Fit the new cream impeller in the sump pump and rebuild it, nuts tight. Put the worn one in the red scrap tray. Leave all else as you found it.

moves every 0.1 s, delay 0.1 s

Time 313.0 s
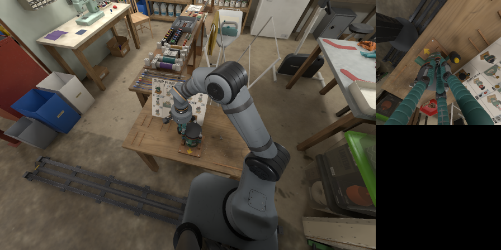C557 R490675356499600499409500541015e523563326 E515557

R501499501501559499500
R501499500500560498500
R501499500500560498500
R501499500500559498500
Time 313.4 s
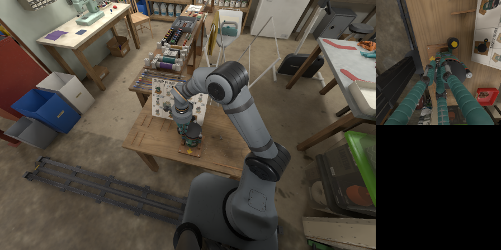C557 R490675356499600500475500597015e523563326 E515557

R501499500500555499529
R501499500500534499500
R500500500500513499500
hold
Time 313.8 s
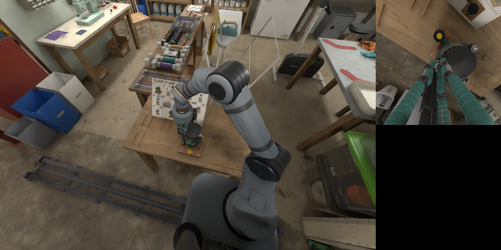C557 R490675356499600500546500589023e523562325 E515557

hold
hold
R501500500500495500500
R500500500499475500500
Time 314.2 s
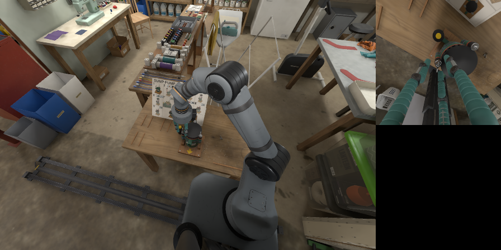C557 R490675356500600500548500588044e523563325 E515557

R499500500499454500500
R499500500500444500500e502502498
R500500500500441500500
R500500499500441500500
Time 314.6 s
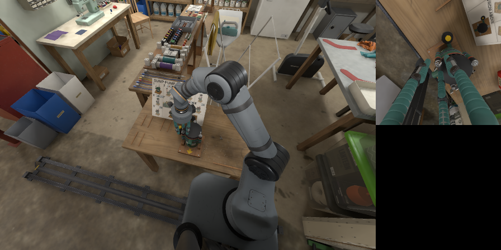C557 R490675356500600500494500600044e523563325 E515557

R500500500500442501500
R500500500500442501500
R500500500499441500500
R500500500500441500500
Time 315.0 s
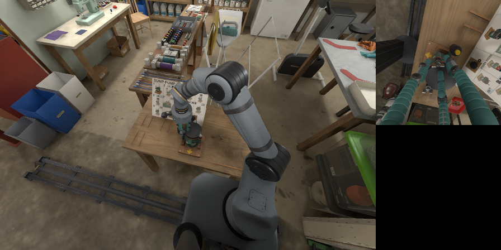C557 R490675356500600500419499559044e523563325 E515557

R500500501500441500500
R500500500500441500500
R500500499499442500500
R500500500499442500500
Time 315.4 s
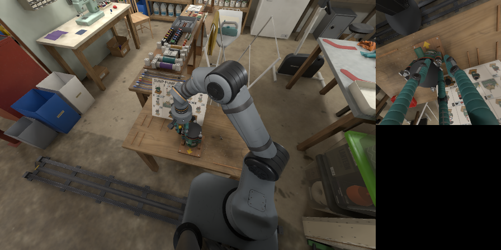C557 R490675356500600501403500475044e522562325 E515557

R500500500500441500500
R500500500500441500500
R500500500499442500500
R500500500499442500500
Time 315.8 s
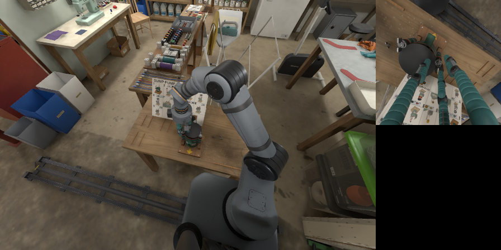C557 R490675356500600500456500410044e522562325 E515557

R500500500500441500500
R500500500500441500500
R500500500500441500500
R500500500500442500500
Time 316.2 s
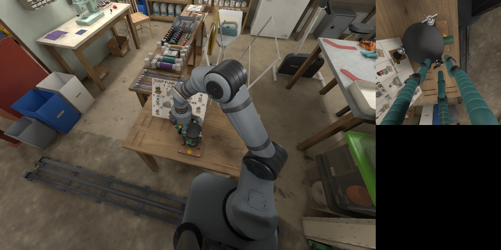C557 R490675356500600500541500409044e522562326 E515557

R500500500500441500500e501501499
R500500500499441500500
R499500500499445500460
R499500500500465500460
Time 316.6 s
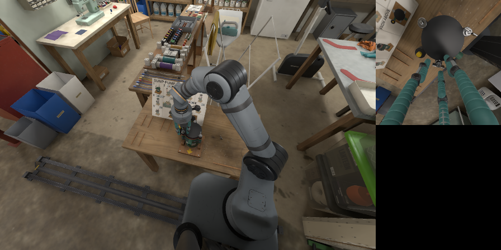C557 R490675356500600500596500472044e522562326 E515557

R499500500500488500460
R500500500500499500461
hold
R501500500500500500500
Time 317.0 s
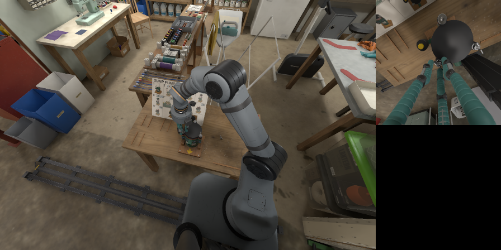C557 R489675356500600500600500503023e522562326 E515557

hold
hold
R501500499
hold
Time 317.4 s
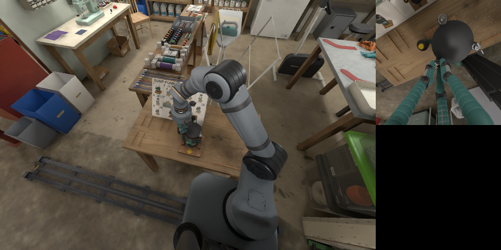C557 R490675356500600500600500503016e522562326 E515557

hold
hold
R501500500500525500500
R501500500500549500500
